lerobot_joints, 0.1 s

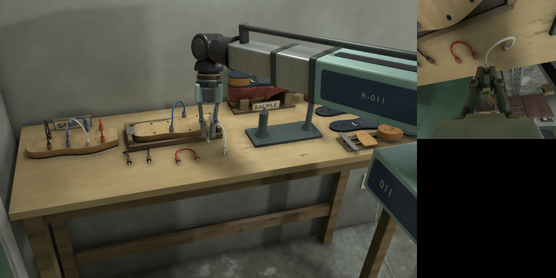R joints 64 81 86 123 12 -97 40, 355 -522 80, 8 33 -94, -97 25 0, 11. Torso joints 704. Camera 622 396 713, -23 -79 -57, -96 27 2
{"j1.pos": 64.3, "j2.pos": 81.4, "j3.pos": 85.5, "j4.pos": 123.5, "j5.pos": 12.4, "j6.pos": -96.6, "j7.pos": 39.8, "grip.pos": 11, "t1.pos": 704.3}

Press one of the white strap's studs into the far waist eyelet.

{"j1.pos": 61.5, "j2.pos": 84.3, "j3.pos": 74.4, "j4.pos": 112.2, "j5.pos": 5.7, "j6.pos": -89.2, "j7.pos": 48.0, "grip.pos": 0, "t1.pos": 704.3}
